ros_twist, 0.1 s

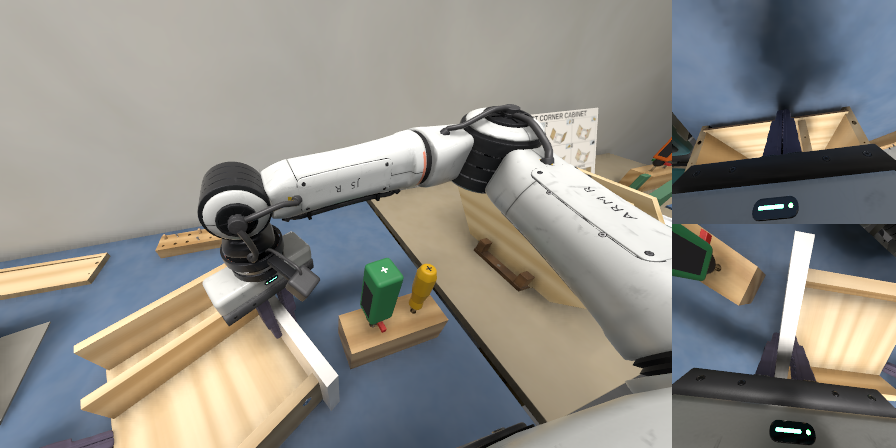R 361 5 87, 1 -3 -100, -42 91 -3, 20. L 296 284 19, 25 -54 -80, 91 42 0, 0. Base. Camera 151 -26 468, 73 -23 -64, -30 -95 0

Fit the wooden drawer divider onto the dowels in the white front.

right_twist: {linear: {x: 0.000, y: 0.000, z: 0.000}, angular: {x: 0.00, y: 0.00, z: 0.00}}
right_gripper: {position: 0.044}
left_twist: {linear: {x: 0.000, y: 0.000, z: 0.000}, angular: {x: 0.00, y: 0.00, z: 0.00}}
left_gripper: {position: 0.005}
cmd_vel: {linear: {x: 0.000, y: 0.000}, angular: {z: 0.00}}
